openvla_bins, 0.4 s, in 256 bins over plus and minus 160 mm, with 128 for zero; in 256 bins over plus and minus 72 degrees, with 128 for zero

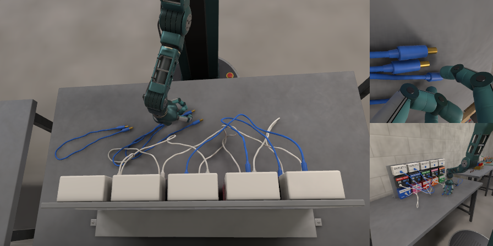R -1 -38 1099, 62 1 78, 67 -54 -52, 34, tips 0 29 106, 20 12 152, -20 12 153. Base. Camera 1799, -11 -32 -94

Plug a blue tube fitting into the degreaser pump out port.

129 130 134 128 128 127 59 128 128 128 128 128 128 128 128 128 128 128 128
